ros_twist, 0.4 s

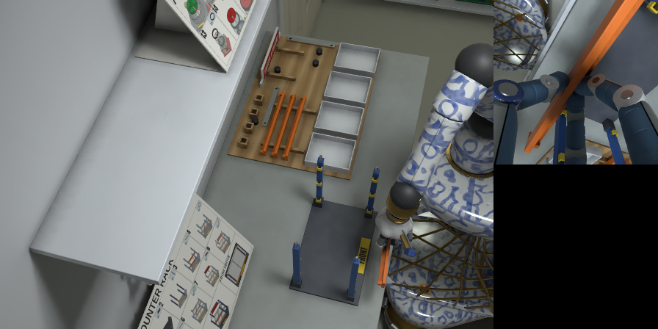R 250 303 157, 7 0 -100, 100 5 7, 3, tips 0 -16 146, 5 3 145, -6 3 145. Base. Camera 287 1074 1684, 21 -50 -84, -96 -28 -8

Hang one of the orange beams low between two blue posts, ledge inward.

twist: {linear: {x: 0.040, y: -0.018, z: -0.138}, angular: {x: -0.01, y: 0.01, z: 0.13}}
gripper: {position: 0.002}
thumb: {thumb_x: 0.000, thumb_y: 0.000, thumb_z: 0.000}
index: {index_x: 0.000, index_y: 0.000, index_z: 0.000}
middle: {middle_x: 0.000, middle_y: 0.000, middle_z: 0.000}
cmd_vel: {linear: {x: 0.000, y: 0.000}, angular: {z: 0.000}}
